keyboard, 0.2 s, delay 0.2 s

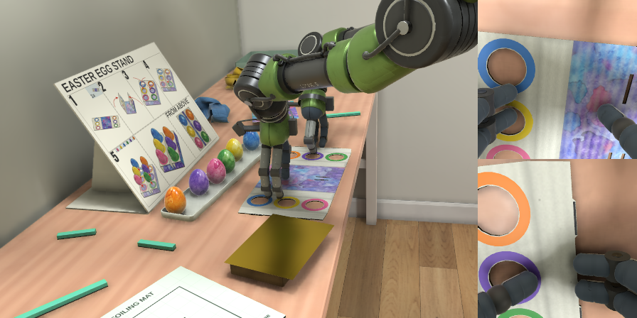R 142 461 1163, 0 100 -1, 34 1 94, 27, tips 0 -24 129, 12 20 130, -12 20 131. L 41 439 956, 0 100 0, 34 0 94, 69, tips 0 44 146, 12 -43 147, -12 -43 147. Base. Camera 462, -3 37 93, 100 9 0

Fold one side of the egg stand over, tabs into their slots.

R> d4 w12 x15 L> d4 r1 w12
